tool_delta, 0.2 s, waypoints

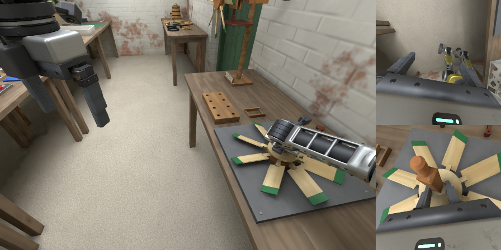R 368 467 441, 50 74 44, 66 0 -75, 34. L -196 163 237, 0 100 0, 94 0 -34, 110. Base. Camera 539, 0 63 77, 100 0 0

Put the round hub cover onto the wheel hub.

R495500506500500500466 L500500500 B500500500
